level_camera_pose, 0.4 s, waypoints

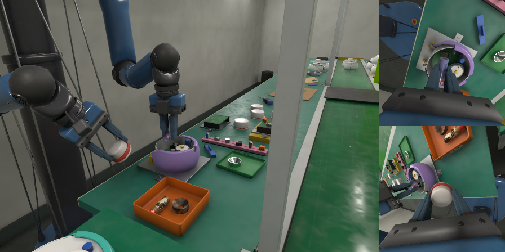R -194 260 539, 48 79 39, -54 61 -58, 49. L -66 280 663, 0 100 0, 95 0 -31, 17. Base. Camera 383, -1 36 93, 100 2 0
R451565385548579539446561442049 L484570416500600500595500469017 B500500500

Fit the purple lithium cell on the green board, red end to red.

R451565385547579539446561442041 L483576416499600500585500448000
